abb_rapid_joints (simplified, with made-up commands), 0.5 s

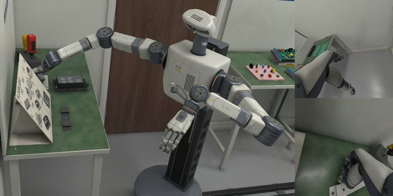R joints 65 83 -87 63 62 -48 68, 450 -778 -2, 2 1 -100, 34 -94 -1, 8, tips 17 31 106, 18 63 108, 7 44 74, -10 41 65, -22 39 59. L joints 90 57 -70 120 68 -90 60, 524 218 245, 0 0 -100, -100 0 0, 96, tips 15 12 123, 21 -106 124, 4 -106 125, -13 -107 122, -28 -104 102. Torso joints 681. Base. Camera 1523 749 1130, -70 -48 -53, -63 76 14
T_ROB_R: MoveAbsJ [64.7,83.0,-87.1,63.0,61.8,-48.0,68.3], v10, fine, tool0;
T_ROB_R: g_MoveTo 7.5;
T_ROB_R: Set_thumb [17.4,30.9,106.4];
T_ROB_R: Set_index [17.9,63.1,108.1];
T_ROB_R: Set_middle [6.6,43.7,73.9];
T_ROB_R: Set_ring [-9.6,40.7,65.4];
T_ROB_R: Set_little [-21.6,39.0,59.3];
T_ROB_L: MoveAbsJ [90.3,56.7,-69.6,119.7,67.8,-90.0,59.5], v10, fine, tool0;
T_ROB_L: g_MoveTo 96.0;
T_ROB_L: Set_thumb [15.0,12.0,123.1];
T_ROB_L: Set_index [21.1,-105.7,124.2];
T_ROB_L: Set_middle [4.0,-106.2,125.3];
T_ROB_L: Set_ring [-12.6,-106.9,121.5];
T_ROB_L: Set_little [-28.1,-104.4,102.2];
Set_torso [681.1];
Set_base [0.0,0.0,0.0];

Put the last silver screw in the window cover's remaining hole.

T_ROB_R: MoveAbsJ [64.7,82.9,-87.1,62.9,61.7,-48.0,68.3], v10, fine, tool0;
T_ROB_R: g_MoveTo 0.0;
T_ROB_R: Set_thumb [17.3,34.9,106.4];
T_ROB_R: Set_index [19.0,55.8,108.2];
T_ROB_R: Set_middle [6.5,43.8,73.6];
T_ROB_R: Set_ring [-9.6,40.7,65.5];
T_ROB_R: Set_little [-21.4,39.0,59.3];
